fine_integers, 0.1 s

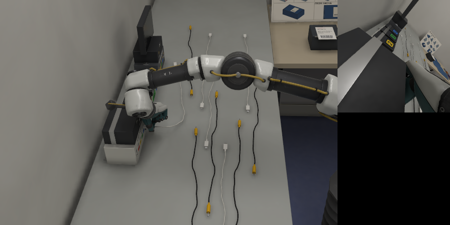R 462 -640 890, -7 2 -100, -72 -69 4, 0, tips 16 41 107, 19 53 109, 7 45 64, -10 42 57, -22 41 52. Base. Camera 949 356 1815, -38 -69 -62, -84 54 -8
46151,-63961,88992,28702,-12344,-1154,0,1560,4107,10693,1875,5329,10896,672,4520,6422,-1000,4203,5739,-2214,4118,5193,0,0,0

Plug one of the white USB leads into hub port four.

46110,-63865,89022,28711,-12332,-1158,360,1764,3147,10728,1785,6235,10730,622,4371,7131,-1001,4042,6497,-2110,3929,5653,1,-1,0
